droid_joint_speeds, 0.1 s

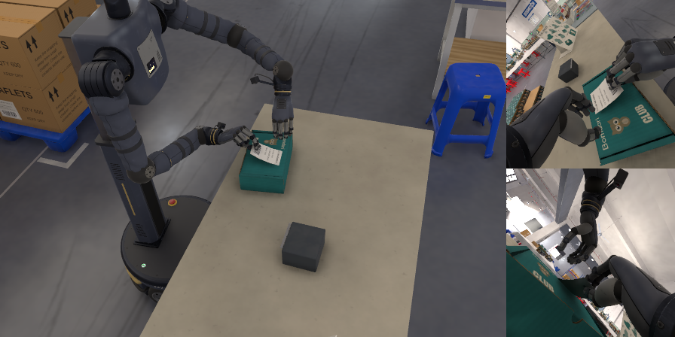R joints 8 9 -71 85 -91 -82 88, 452 -14 120, 84 -30 -45, 49 11 86, 0, tips 15 40 124, 24 52 125, 6 51 125, -10 43 56, -22 42 51. L joints 50 30 -63 85 80 -63 -42, 525 56 143, 0 0 -100, -12 99 0, 30, tips 15 -24 124, 21 -69 125, 4 -69 125, -13 -70 121, -28 -72 109. Torso joints 821. Base. Camera 799 -1213 1264, -20 68 -71, 97 22 -7

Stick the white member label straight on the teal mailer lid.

[0.01, -0.02, -0.04, -0.18, -0.11, -0.06, 0.19, 1.00, 0.000, 0.000, 0.000, 0.000, 0.000, 0.000, 0.000, 0.000, 0.000, 0.000, 0.000, 0.000, 0.000, 0.000, 0.000, 0.07, -0.25, -0.24, -0.14, -0.12, 0.18, 0.18, 0.69, 0.000, 0.000, 0.000, 0.000, 0.000, 0.000, 0.000, 0.000, 0.000, 0.000, 0.000, 0.000, 0.000, 0.000, 0.000, 0.007, 0.000, 0.000, 0.00]
